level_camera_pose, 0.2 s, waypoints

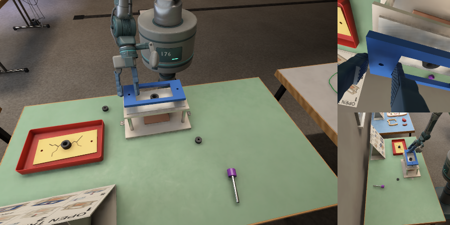R -131 510 522, 14 77 -62, 98 -3 18, 46. Base. Camera 695, 1 77 64, 100 -1 0
R467627381514577438598497518046 B500500500

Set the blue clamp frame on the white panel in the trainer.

R468629381514577438598497518036
